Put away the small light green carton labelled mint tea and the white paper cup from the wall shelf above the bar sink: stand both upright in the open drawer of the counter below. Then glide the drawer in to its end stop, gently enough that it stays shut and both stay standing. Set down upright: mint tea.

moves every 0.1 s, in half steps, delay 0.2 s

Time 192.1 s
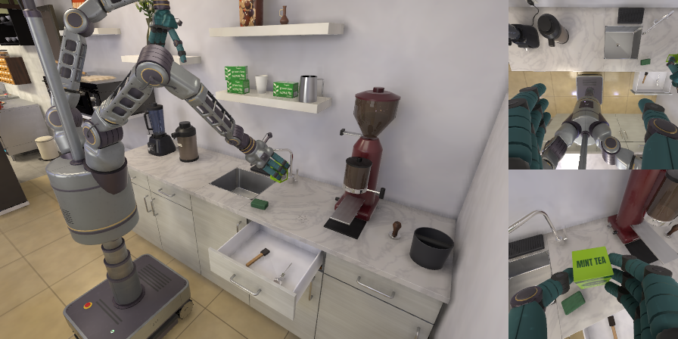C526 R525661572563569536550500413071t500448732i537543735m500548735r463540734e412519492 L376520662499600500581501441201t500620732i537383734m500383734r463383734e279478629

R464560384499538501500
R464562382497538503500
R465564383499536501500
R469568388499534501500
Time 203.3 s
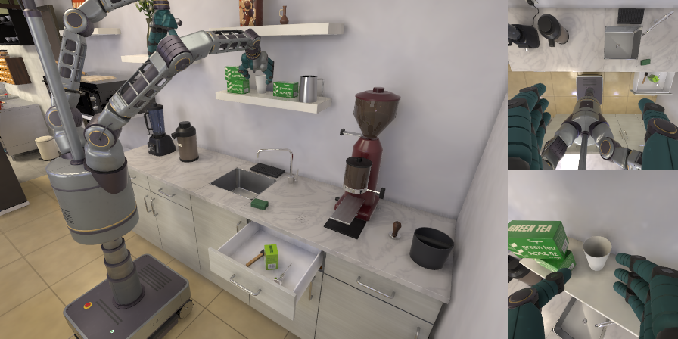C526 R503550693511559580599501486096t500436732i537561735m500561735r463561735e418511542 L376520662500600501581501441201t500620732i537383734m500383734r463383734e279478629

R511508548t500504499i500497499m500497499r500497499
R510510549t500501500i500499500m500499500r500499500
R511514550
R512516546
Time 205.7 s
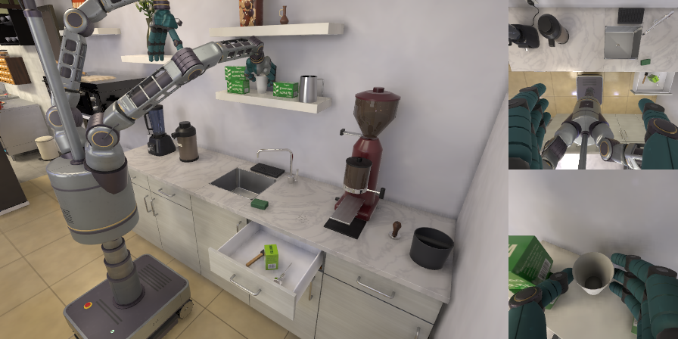C526 R510557713513559580599500484081t500444732i537554735m500554735r463554735e424522561 L375520662500600501581501441201t500620732i537383734m500383734r463383734e279477628

Rt500504500i500497500m500497500r500498500
R496496502t500506499i500498499m500497499r500498499
Rt500508498i500496499m500495499r500496499
Rt500507499r500496500
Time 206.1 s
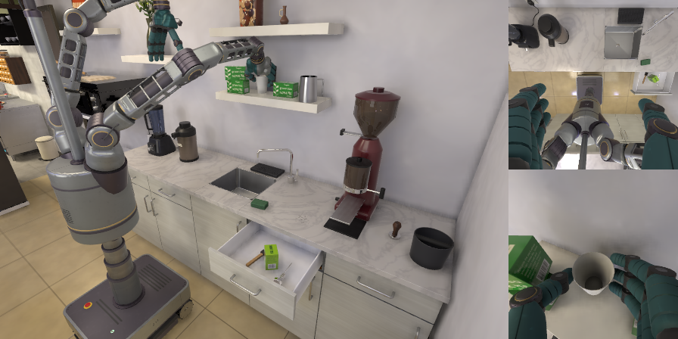C526 R510557713513559580599500484075t500448732i537549735m500551735r463550734e424522561 L376520662500600501581501441201t500620732i537383734m500383734r463383734e279477628

Ri500497500m500494499r500497500
Rr500498500
Rt500505499i500496500m500493499r500498500
hold
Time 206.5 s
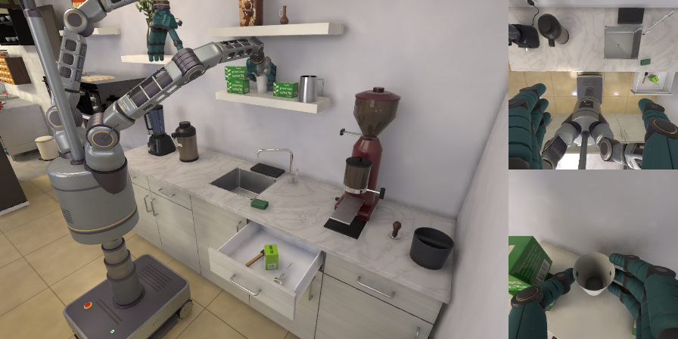C526 R510557713513558580599500484071t500451731i537547734m500550734r463546734e424522561 L375520662499600501581501441201t500620732i537383734m500383734r463383734e279477628

R494494497t500504500i500497500
Rt500503500i500498500m500496500
Rt500502500i500499500r500501500
Rt500501500m500497500
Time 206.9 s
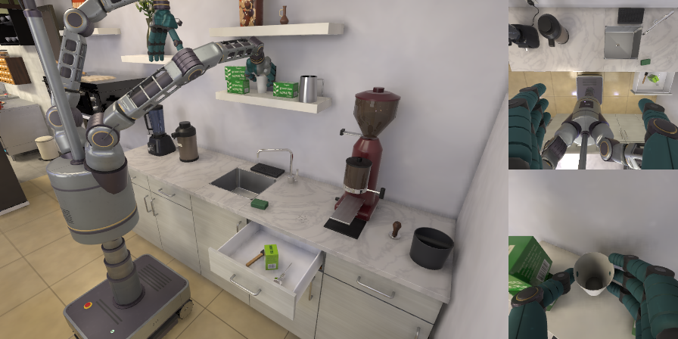C526 R510557713513558580599500484070t500451731i537546734m500549734r463545734e424522561 L376520662499600500581501441201t500620732i537383734m500383734r463383734e279477628

Ri500500499r500502501
R491490495t500499500m500498500
R485478484i500501500
R471470463r500501500
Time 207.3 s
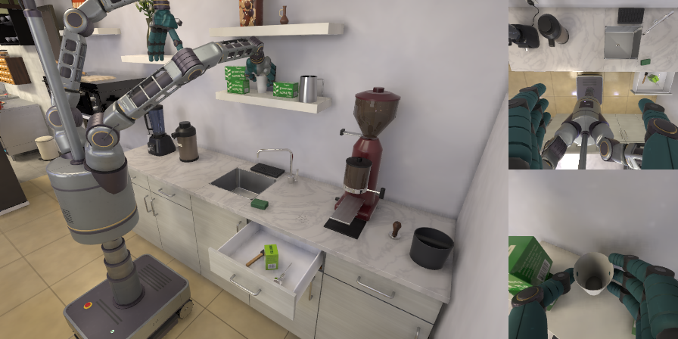C526 R510557713513559580599500484070t500450732i537546734m500549735r463546735e424522561 L376520662500600501581501441201t500620732i537383734m500383734r463383734e279477628

R456472439t500501500i500500501
R440476414t500502500i500499500r500500499e472448405
R428482395r500499500e459442390
R425486389m500497500e449444395
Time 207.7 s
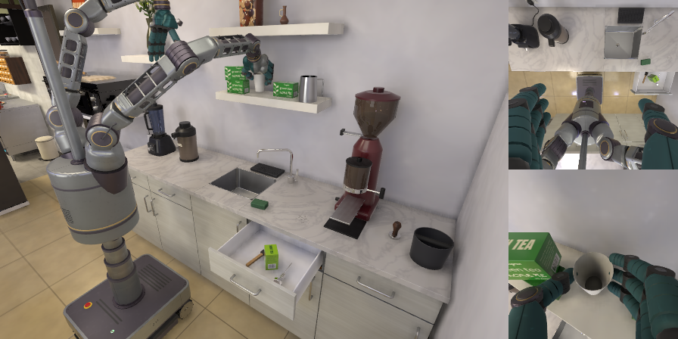C526 R503553702515558580598500482071t500450732i537547735m500549735r463547734e418512546 L376520662499600500581501441201t500620732i537383734m500383734r463383734e279477628

R427490396m500497499
R434494406
R446502414
R459510417t500501500m500498500
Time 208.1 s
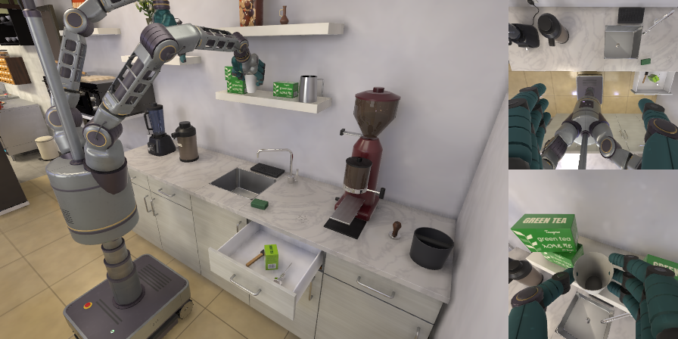C526 R489552681516557580598499481070t500450732i537546734m500548735r463546735e403498525 L375520662499600500581501441201t500620732i537383734m500383734r463383734e279478629

R467516417
R483532415r500501500
R498552409m500498500
R518576411
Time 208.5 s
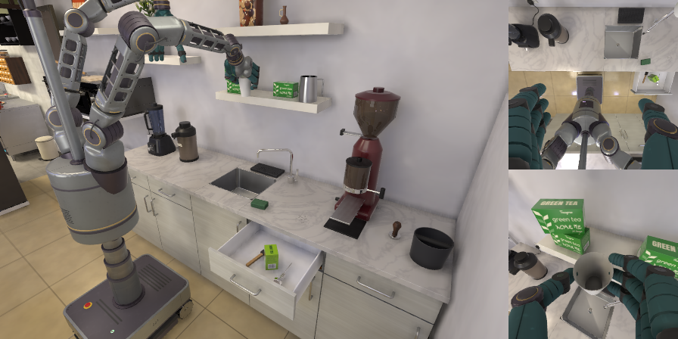C526 R482557665516558580598499482070t500450732i537546734m500548735r463546735e392491515 L375520662499600500581501441201t500620732i537383734m500383734r463383734e280478629

R535590416
R545598423500496503500
R548602425
R548602425
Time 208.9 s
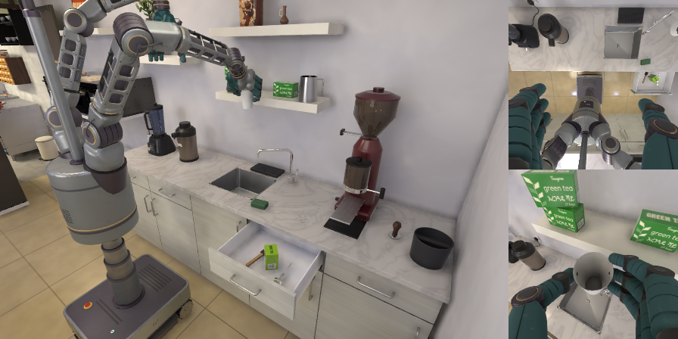C526 R489575648514558580599500483070t500450732i537546734m500548735r463547735e396497506 L375520662500600500581501441201t500620732i537383734m500383734r463383734e279478629

R547600424
R544598424
R545598423
R545596420497508500500
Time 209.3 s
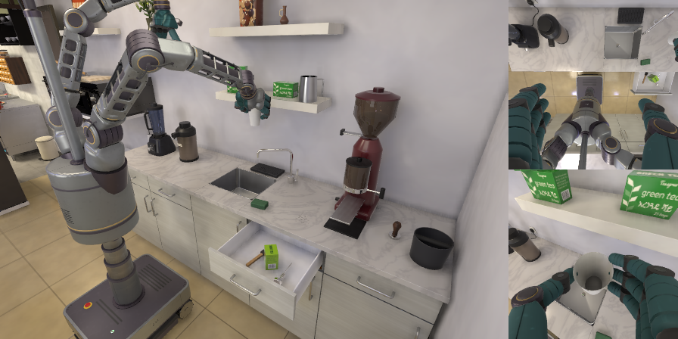C526 R500596633512558581599500485070t500450732i537546734m500548735r463547735e406510496 L376520662500600500581501441201t500620732i537383734m500383734r463383734e279478629

R545594417497516500500e522556455
R539592414499524499500e509546449
R536590409499530499500e500540449
R533584406499536499500e490530451
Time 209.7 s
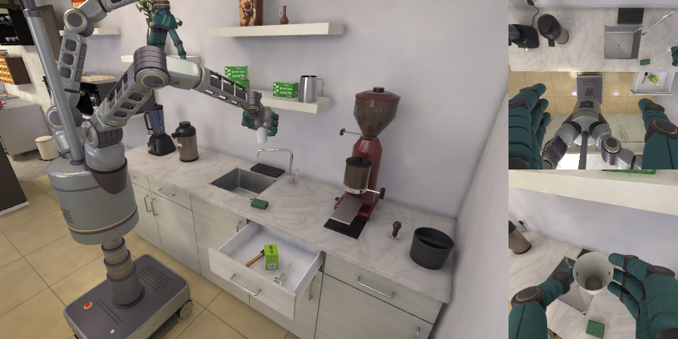C526 R510617616519559579597501476070t500450732i537546734m500548735r463547735e410521486 L376520662499600500581501441201t500620732i537383734m500383734r463383734e279478629

R530580404499540499500e486530450
R527578401500546500500e483528450
R528576397499548501500
R526574394497550500500
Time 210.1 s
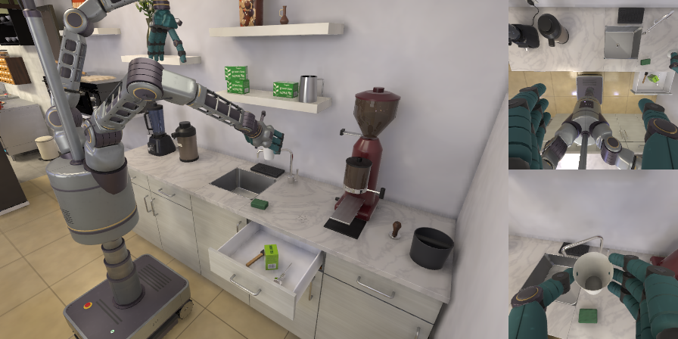C526 R518635596539558571587500451070t500450732i537546734m500548735r463547735e407528475 L375520662499600500581501441201t500620732i537383734m500383734r463383734e279478629

R524568393497552500500
R521566390497554500500
R520562388499556499500
R518556387499556499500
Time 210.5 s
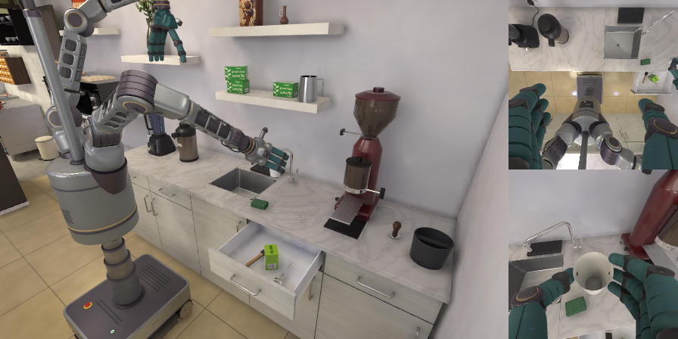C526 R525650574561559553565501424070t500450732i537546734m500548735r463547735e404536464 L375520662499600500581501441201t500620732i537383734m500383734r463383734e279478629

R515552387500556500500
R515548384499556501500
R514548383499556501500
R513544380497556500500e519556493
